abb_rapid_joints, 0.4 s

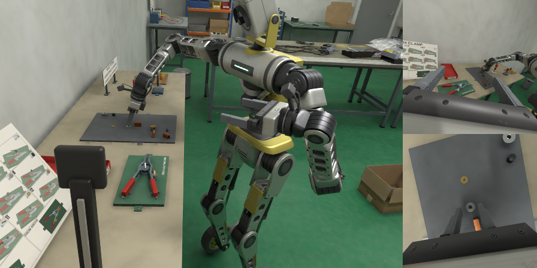R joints 59 85 -86 115 -126 59 73, 384 -425 33, 30 -17 -94, -50 -87 0, 36. L joints 3 33 40 129 -63 84 -30, 332 241 346, 41 -91 -7, -91 -41 2, 110. Torso joints 463. Base. Camera 802 755 648, -51 -72 -48, -83 55 6
T_ROB_R: MoveAbsJ [59.1,84.7,-86.0,114.9,-125.5,59.5,72.6], vmax, fine, tool0;
T_ROB_R: g_MoveTo 36.4;
T_ROB_L: MoveAbsJ [3.5,33.2,39.7,129.4,-62.7,83.9,-30.4], vmax, fine, tool0;
T_ROB_L: g_MoveTo 110.0;
Set_torso [463.1];
Set_base [0.0,0.0,0.0];

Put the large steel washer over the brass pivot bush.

T_ROB_R: MoveAbsJ [57.2,82.4,-86.8,111.3,-127.2,56.8,73.0], vmax, fine, tool0;
Set_base [-0.1,0.0,0.0];
